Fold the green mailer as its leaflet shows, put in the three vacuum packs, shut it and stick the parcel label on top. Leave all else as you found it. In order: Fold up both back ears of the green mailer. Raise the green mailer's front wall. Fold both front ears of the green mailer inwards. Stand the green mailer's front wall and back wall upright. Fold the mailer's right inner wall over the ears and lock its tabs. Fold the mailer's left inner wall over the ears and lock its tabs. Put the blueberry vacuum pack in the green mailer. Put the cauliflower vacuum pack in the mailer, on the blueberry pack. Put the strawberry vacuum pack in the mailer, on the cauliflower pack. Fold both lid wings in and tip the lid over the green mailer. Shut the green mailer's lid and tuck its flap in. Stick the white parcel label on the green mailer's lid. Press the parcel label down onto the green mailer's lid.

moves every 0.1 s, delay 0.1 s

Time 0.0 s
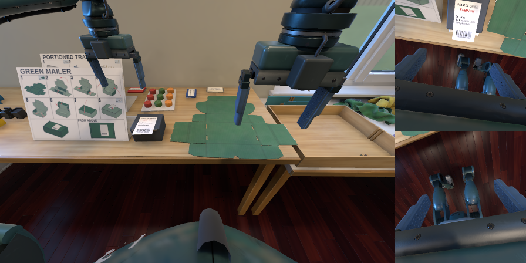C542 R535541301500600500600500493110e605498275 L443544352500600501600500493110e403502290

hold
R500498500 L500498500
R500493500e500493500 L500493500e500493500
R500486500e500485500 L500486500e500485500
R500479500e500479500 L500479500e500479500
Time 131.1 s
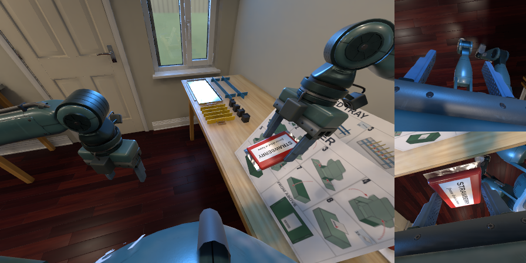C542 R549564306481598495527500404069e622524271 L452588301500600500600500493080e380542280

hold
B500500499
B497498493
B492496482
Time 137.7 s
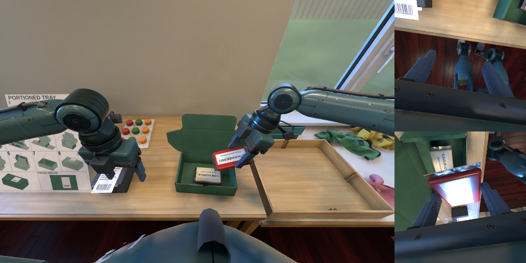C542 R529591321462592496509500400069e614537284 L452588301500600500600500493080e380542280

R472542523500508509500e483526514
R473542522501509509500
R476541520501508508500
R485526512501505505500
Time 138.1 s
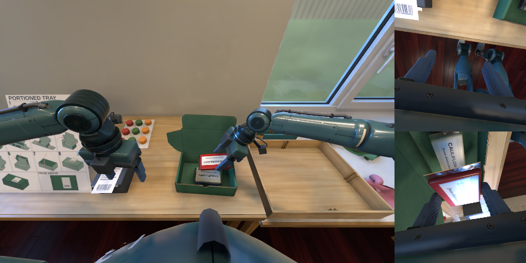C542 R517609330451587501497500400069e607548290 L452589301500600500600500493080e380542280

R494510505
hold
hold
R500510500
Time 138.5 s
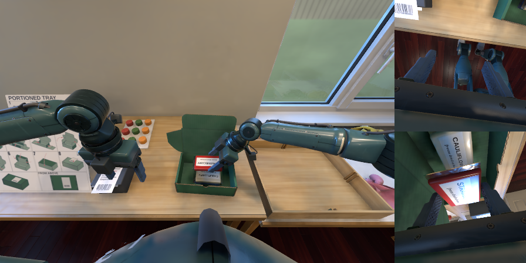C542 R513615334447585504493500400069e604553291 L452588301500600500600500493080e380542280

R500519500
R500526499
R501525500
R500526499
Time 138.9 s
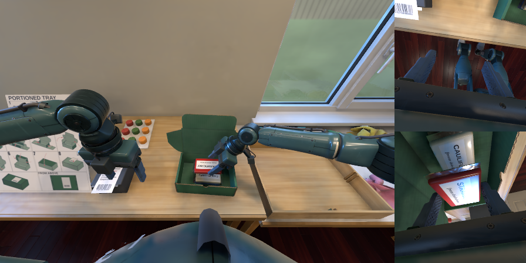C542 R513622334447585504493500400069e603556291 L452588301500600500600500493080e380542280

R500524500
R500520500500500499500e495505502
R501514500e496503502
R500507500
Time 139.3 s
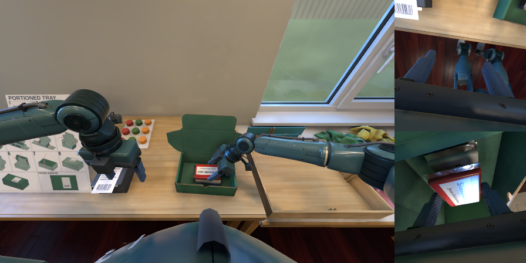C542 R513632333447585504493500400069e601561291 L452588301500600500600500493080e380542280

R501505500500500500511
hold
hold
hold
